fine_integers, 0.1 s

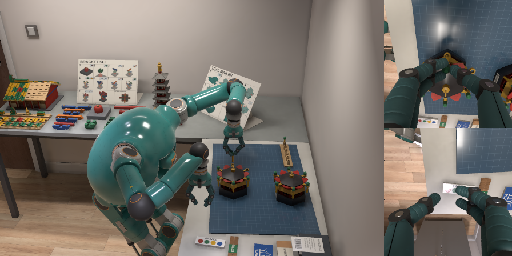R 406 -205 923, 0 0 -100, 94 35 0, 24, tips 0 -21 145, 12 20 146, -12 20 147. L 405 186 919, 0 0 -100, 94 35 0, 3, tips 0 11 145, 12 -8 146, -12 -10 146. Base. Camera 944 -1391 2008, -37 78 -50, 91 41 -3
40583,-20506,92258,17855,25788,-9,2393,0,-2103,14539,1151,2002,14633,-1152,1998,14685,40453,18631,91895,17947,25745,19,261,0,1084,14516,1152,-787,14613,-1151,-987,14617,0,0,0

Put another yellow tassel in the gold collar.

40586,-20504,92252,17858,25788,-14,2379,0,-2081,14533,1152,1939,14643,-1152,2009,14680,40372,18599,90583,17947,25737,5,0,0,527,14310,1152,-322,14424,-1151,-526,14457,-2,6,0
